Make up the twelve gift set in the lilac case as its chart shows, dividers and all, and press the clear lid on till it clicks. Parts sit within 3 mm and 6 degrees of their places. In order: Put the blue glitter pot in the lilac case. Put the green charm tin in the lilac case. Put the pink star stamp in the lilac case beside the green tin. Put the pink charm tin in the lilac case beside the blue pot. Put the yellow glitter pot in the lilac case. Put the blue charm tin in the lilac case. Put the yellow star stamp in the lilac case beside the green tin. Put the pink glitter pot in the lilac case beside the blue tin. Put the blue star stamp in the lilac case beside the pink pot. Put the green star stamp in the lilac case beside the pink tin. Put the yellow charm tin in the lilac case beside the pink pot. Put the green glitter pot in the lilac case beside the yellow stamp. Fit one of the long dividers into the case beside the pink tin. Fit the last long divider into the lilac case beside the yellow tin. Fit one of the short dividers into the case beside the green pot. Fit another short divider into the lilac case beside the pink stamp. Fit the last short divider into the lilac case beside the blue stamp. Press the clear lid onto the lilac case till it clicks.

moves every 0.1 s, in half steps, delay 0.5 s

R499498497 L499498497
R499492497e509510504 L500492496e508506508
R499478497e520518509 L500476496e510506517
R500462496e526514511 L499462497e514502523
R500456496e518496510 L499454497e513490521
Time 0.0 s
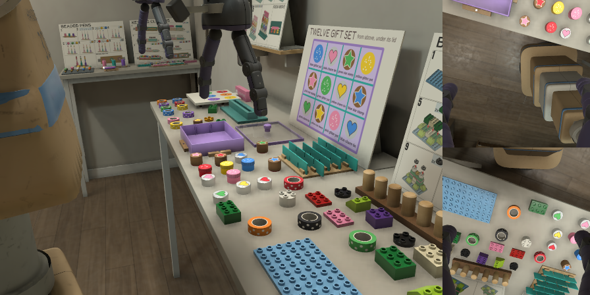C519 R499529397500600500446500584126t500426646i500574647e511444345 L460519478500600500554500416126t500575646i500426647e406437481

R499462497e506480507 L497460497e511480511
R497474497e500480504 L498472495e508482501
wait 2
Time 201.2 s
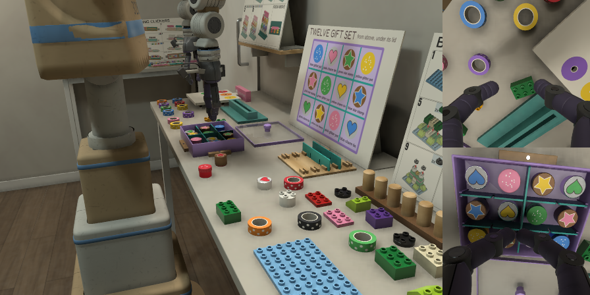C519 R491567516500600500462500593000t500491644i500507645e511470472 L471558613500600500544500590038t500527646i500473647e438465648

R599496425501426498500e500478448
R599498425499426497500e500490454
R598496429499428497500e501508457
R596498428499428497500e502524460
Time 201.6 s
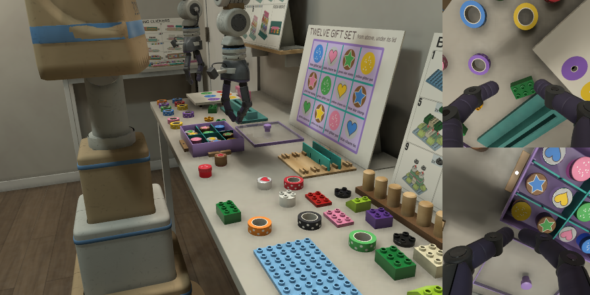C519 R509566503499600500426499567005t500489646i500511646e514466456 L471558613500600500544500590038t500527646i500473647e437466648

R588498431501432498500e501522477
R569498445499446497500e501518492
R549498462499462497500e502516501
R523496482499478497500
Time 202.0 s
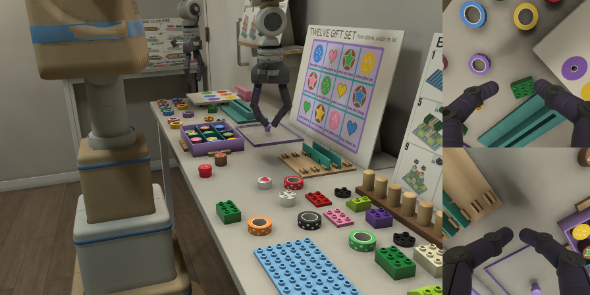C519 R527566490499600501404499528006t500489646i500511647e514463447 L471558613500600500544500590038t500527646i500473647e437465648

R508496492
hold
hold
hold
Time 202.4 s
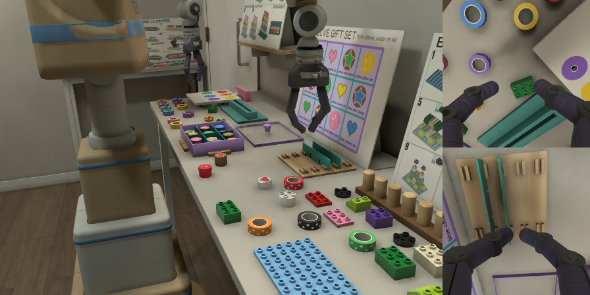C519 R546566476500600501402500482006t500489646i500511647e514467441 L471558613500600500544500590038t500527646i500473647e437465648

hold
R496500500
hold
hold
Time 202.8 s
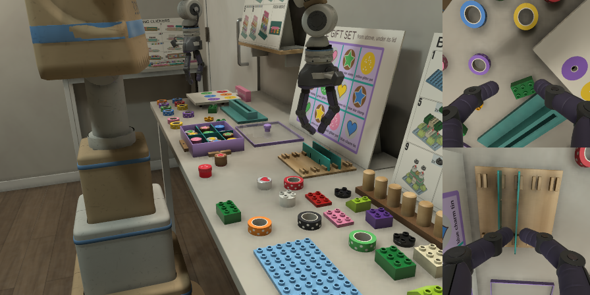C519 R549566474500600500404500473006t500489646i500511647e514468441 L471558613500600500544500590038t500527646i500473647e437465648

hold
R496516498
R497534497
R497542497
R498536499
R498530499
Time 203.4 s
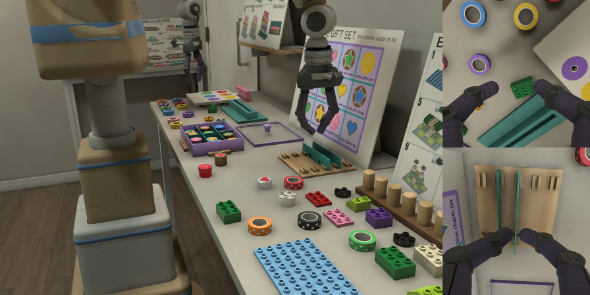C519 R549566474501600500404501473006t500489646i500511647e514468441 L471558613500600500544500590038t500527646i500473647e437465648

R496522498
R496516498e500524504
R496512498e502522505
R497508497e500516504
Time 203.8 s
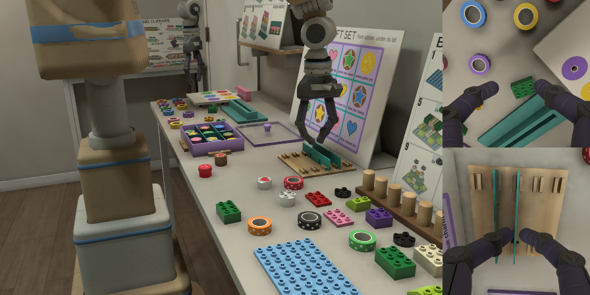C519 R549574474500600500404500473006t500489646i500511647e514474442 L471558613500600500544500590038t500527646i500473647e437465648

hold
hold
R498496499
Rt500505500i500495500
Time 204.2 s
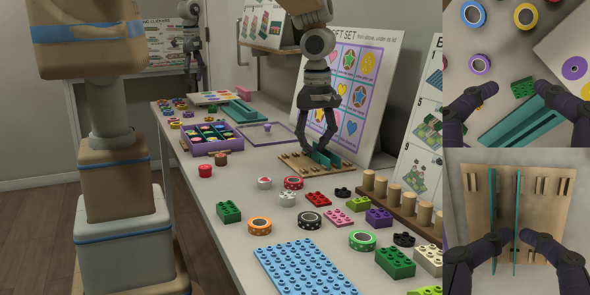C519 R549578474500600500404500473006t500489646i500511647e514477443 L471558613500600500544500590038t500527646i500473647e437466648

hold
Rt500505500i500495500
Rt500502499i500497498
Rt500505497i500491495
Rt500509495i500485492
R496494498t500510495i500484493
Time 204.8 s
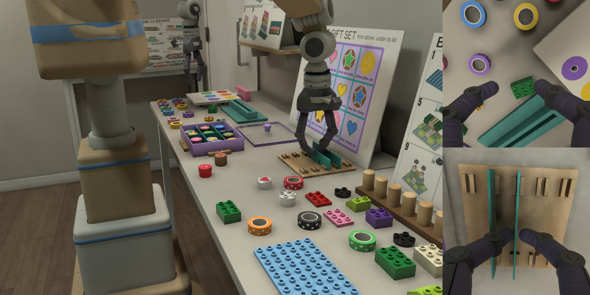C519 R549579474501600500404500473001t500491646i500509647e514478443 L471558613500600500544500590038t500527646i500473647e437465648

R496480498i500485493
R498462499
R496444500
R490434504499496502500
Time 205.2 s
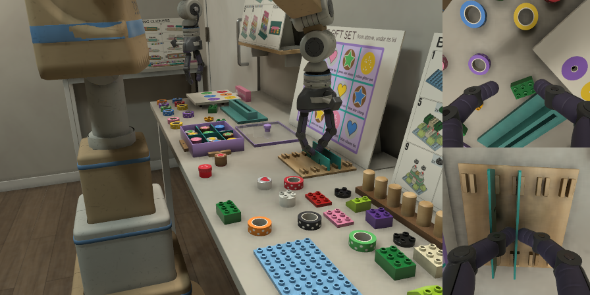C519 R549579474501600500404501473000t500493646i500507646e514478443 L471558613500600500544500590038t500527646i500473647e437465648

R474442515499484502500
R458458532499472502500
R438476550500460500500
R425490559500452500500
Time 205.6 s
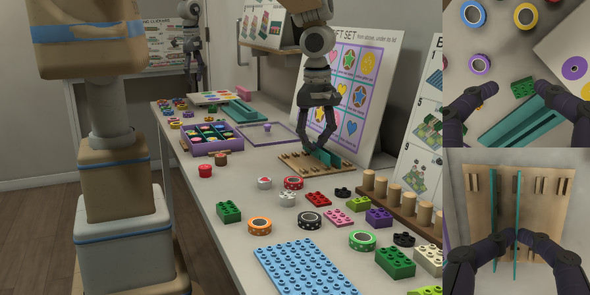C519 R549576474501600500404501473000t500493645i500507646e514476442 L471558613500600500544500590038t500527646i500473647e437465648

R415498568499444502500
R410498573501440503500
R407498576502438501500
R410498575500440500500
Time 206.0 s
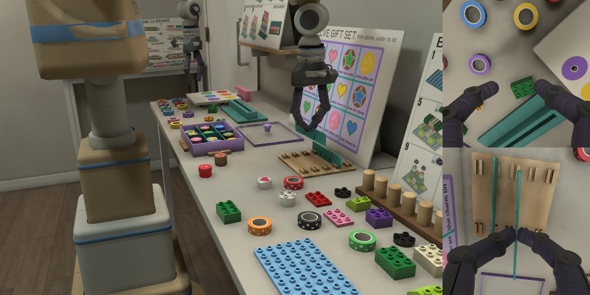C519 R543564479501600500408501460000t500493645i500507646e514467441 L471558613500600500544500590038t500527646i500473647e437465648

R410498573499440502500
R410498573499440502500e487492581
R407496576502438501500
R408496574502438501500
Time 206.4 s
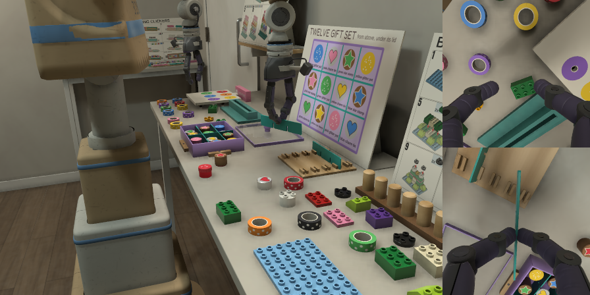C519 R526564493500600500432500427000t500493645i500507646e514466449 L471558613500600500544500590038t500527646i500473647e438465648

R411498571502440501500
R415500566499444502500
R427504558500452500500
R441510547502462501500
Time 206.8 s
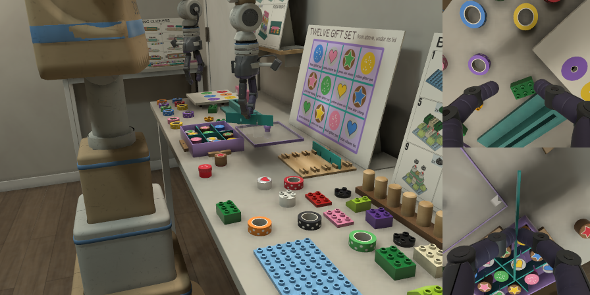C519 R510564507500600500463500407000t500493645i500507646e513465462 L471558613500600500544500590038t500527646i500473647e438466648

R461522529502476501500
R479532515502486501500
R490522504
R496508498
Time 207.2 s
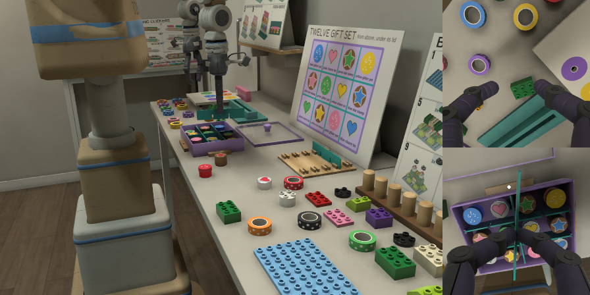C519 R492564523500600500506500400000t500493645i500507646e507465480 L471558613500600500544500590038t500527646i500473647e438465648

hold
hold
hold
hold
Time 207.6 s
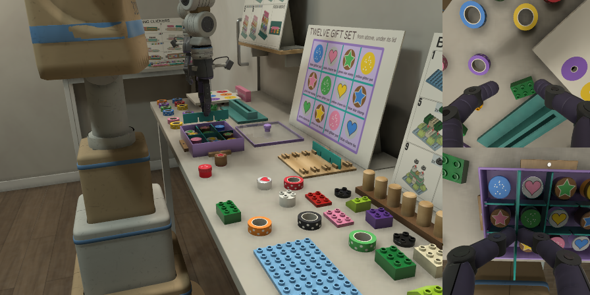C519 R483568530500600500526500403000t500493645i500507646e502468489 L471558613500600500544500590038t500527646i500473647e438465648

hold
R500496496
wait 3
R497500497501502492500
R498502495504504486500
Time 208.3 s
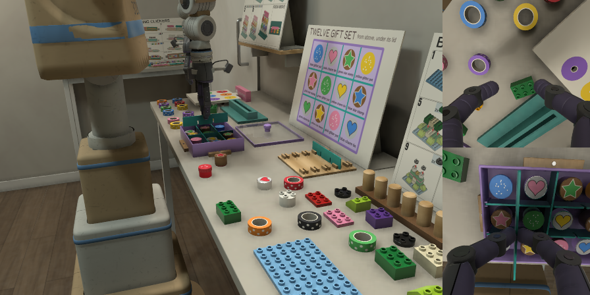C519 R483570530500600501526501404000t500493645i500507646e501469489 L471558613500600500544500590038t500527646i500473647e438465648

R495504496503504488500e497512507
R498504495
R499504497e503520497
R500504496e503512497
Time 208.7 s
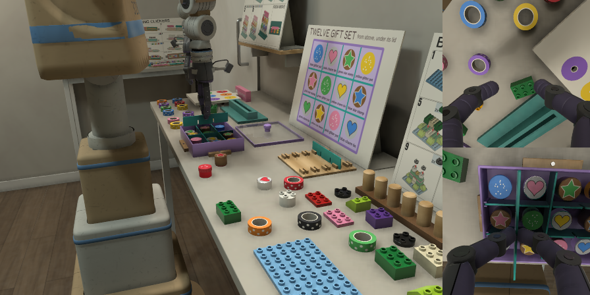C519 R483570530500600501526501403000t500493645i500507646e502469489 L471558613500600500544500590038t500527646i500473647e438465648

R495502496
R493500497
R493502497
R497502497499500502500
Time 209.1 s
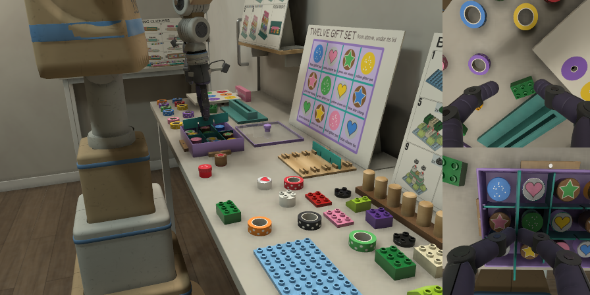C519 R483571530507600502524500403000t500493645i500507646e501471491 L471558613500600500544500590038t500527646i500473647e438465648

R499502497498500504500
R499502497499500506500
R501502498499500506500
R501502498499500506500
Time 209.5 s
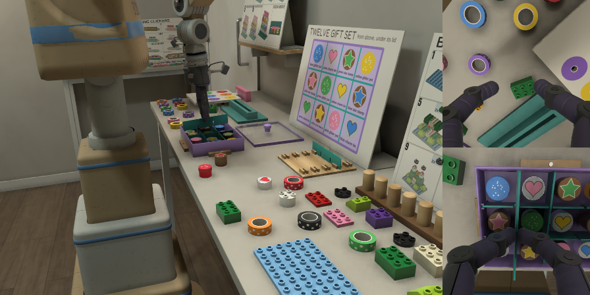C519 R482572530507600502524500403000t500493645i500507646e501473491 L471558613500600500544500590038t500527646i500473647e438466648

R501502498498500506500
R503504499
hold
hold
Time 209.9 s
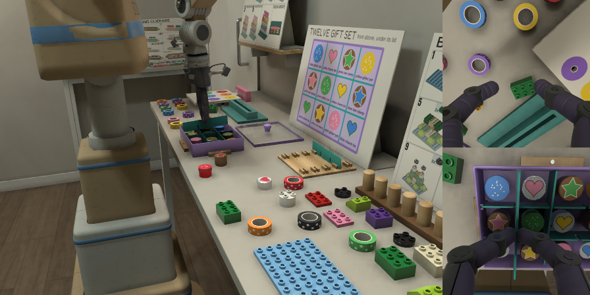C519 R482573530504600501524500403000t500493645i500507646e501473490 L471558613500600500544500590038t500527646i500473647e438466648

hold
R499504497
R499510497
R499512497
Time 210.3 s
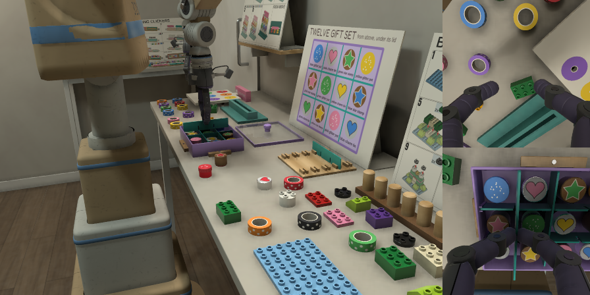C519 R483574530501600500524500403000t500493645i500507646e502474489 L471558613500600500544500590038t500527646i500473647e438466648

R499510497
R499506497
hold
hold
hold
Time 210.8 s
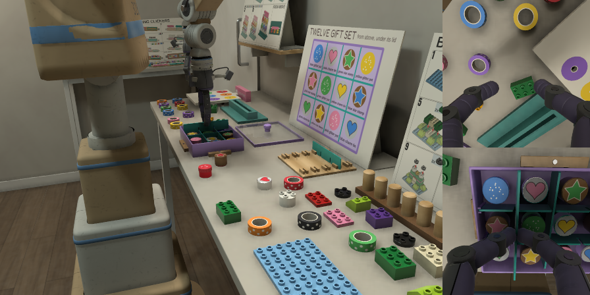C519 R483575530500600500524500403000t500493645i500507646e502476490 L471558613500600500544500590038t500527646i500473647e438466648

hold
Rt500508496i500489495
Rt500503499i500496499
Rt500499500i500501500
Rt500497500i500503500
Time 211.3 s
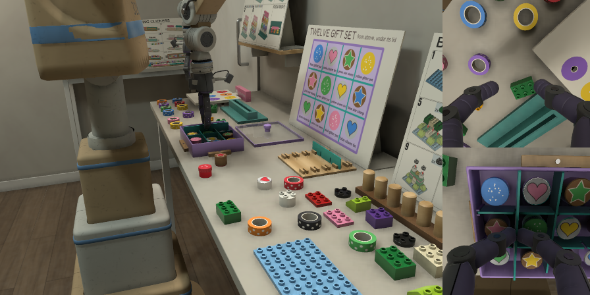C519 R483577530501600500524500403000t500493645i500507646e502477490 L471558613500600500544500590038t500527646i500473647e438466648

Rt500496500i500504500
Ri500503500
hold
Rt500499500i500501500
Ri500501500
R499486497t500499500
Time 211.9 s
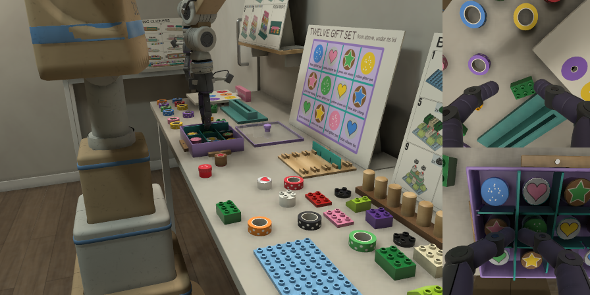C519 R483577530501600500524500403003t500490646i500510646e502477490 L471558613500600500544500590038t500527646i500473647e438466648

R499476497
R499470497
R498474499
R497484497
R499492497
hold
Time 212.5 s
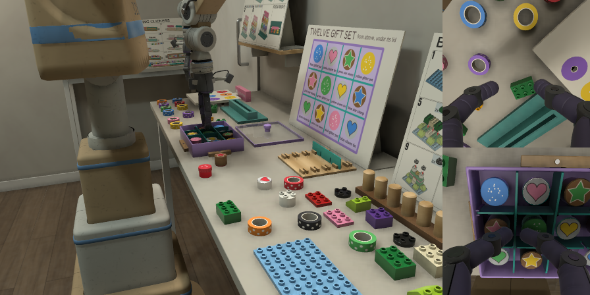C519 R483575530501600500524500403008t500487646i500512646e502475489 L471558613500600500544500590038t500527646i500473647e438466648

hold
R506480492500504500500i500499500
R518466484500512500500t500504499i500494498
R535468469502522501500t500501500i500499500
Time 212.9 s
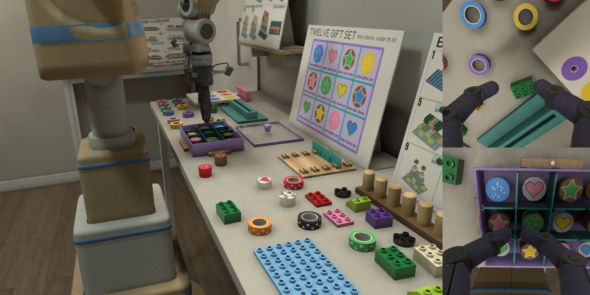C519 R483572530501600500524500403008t500487646i500512646e502473489 L471558613500600500544500590038t500527646i500473647e438466648

R551482457502532501500t500504499i500495498
R570492443499544502500t500499501i500502501
R585496432499554502500
R595498425500558500500
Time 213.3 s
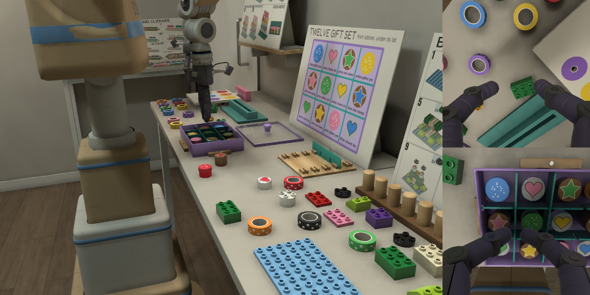C519 R484569529501600500522500403008t500487646i500512646e503470487 L471558614500600500544500590038t500527646i500473647e438466648

R597498424500560500500
R597498424498560499500
R596498423498560499500
R595498425499560497500
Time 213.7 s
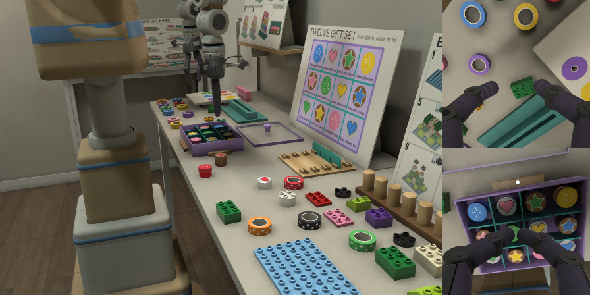C519 R494566522500600501502501400001t500490645i500508645e508469477 L471558613500600500544500590038t500527646i500473647e438466648

R597498426501560498500
R597498424501560498500
R595498425500558500500
R595498425500560500500
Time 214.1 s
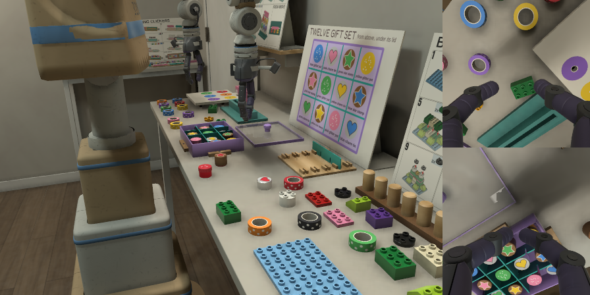C519 R514566507499600500460500408005t500488646i500511646e514470460 L471558613500600500544500590038t500527646i500473647e437466648

R585498432499556497500
R570496443499546497500
R547496461499530497500
R524496480499516497500
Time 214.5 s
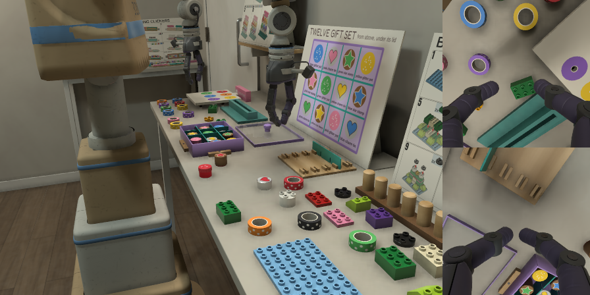C519 R534566492500600500426500433006t500488646i500511646e515471448 L471558613500600500544500590038t500527646i500473647e437466648

hold
hold
hold
hold
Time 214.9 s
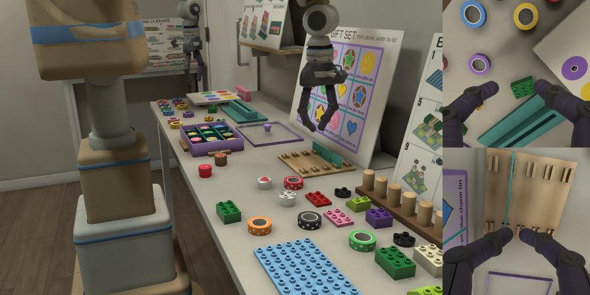C519 R553566477499600500405500469006t500488646i500511646e515474446 L471558613500600500544500590038t500527646i500473647e437466648

hold
hold
R496498500
hold
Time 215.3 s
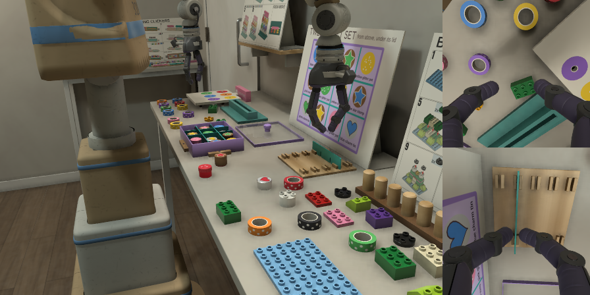C519 R555566475500600500404500473006t500488646i500511646e515474446 L471558613500600500544500590038t500527646i500473647e437466648

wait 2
R497518497
R497536497
R497542497
R497536497
